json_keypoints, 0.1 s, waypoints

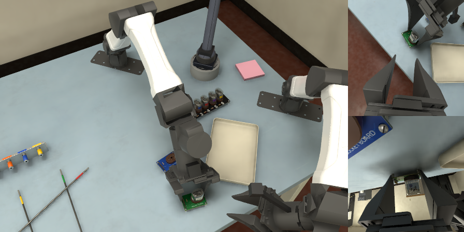R 452 99 13, 50 39 -77, -62 79 0, 59. L 481 209 86, -1 -73 -69, -100 1 0, 43. Camera 794 179 787, -57 -21 -79, -34 94 0
{"right": {"points": [392.1, 51.8, 105.9, 476.7, 67.9, 13.5, 428.3, 129.9, 13.5]}, "left": {"points": [482.3, 295.8, 168.8, 450.1, 208.9, 86.3, 512.7, 208.3, 86.4]}}

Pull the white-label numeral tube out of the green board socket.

{"right": {"points": [404.9, 39.0, 106.0, 480.9, 73.8, 13.4, 429.2, 119.2, 13.6]}, "left": {"points": [479.0, 284.2, 167.4, 446.9, 197.4, 84.9, 509.4, 196.8, 84.9]}}
